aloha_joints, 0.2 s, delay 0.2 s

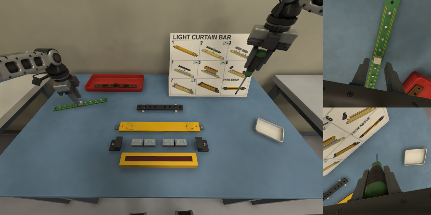R joints 104 50 -98 70 -82 96 -132, 526 -361 227, 0 0 -100, -48 -88 0, 29. L joints 87 39 -110 46 104 -73 -72, 568 390 43, 0 0 -100, 97 22 0, 33. Torso joints 460. Base. Head -2 49. Camera 118 -3 470, 66 -3 -75, -4 -100 0
[1.518, 0.684, -1.923, 0.805, 1.814, -1.270, -1.255, 0.30, 1.819, 0.875, -1.702, 1.217, -1.439, 1.683, -2.298, 0.26, 0.460, 0.000, 0.000, 0.000, -0.042, 0.850]

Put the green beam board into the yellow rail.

[1.501, 0.676, -1.918, 0.789, 1.813, -1.258, -1.263, 0.30, 1.819, 0.875, -1.702, 1.217, -1.439, 1.684, -2.298, 0.17, 0.460, 0.000, 0.000, 0.000, -0.042, 0.849]
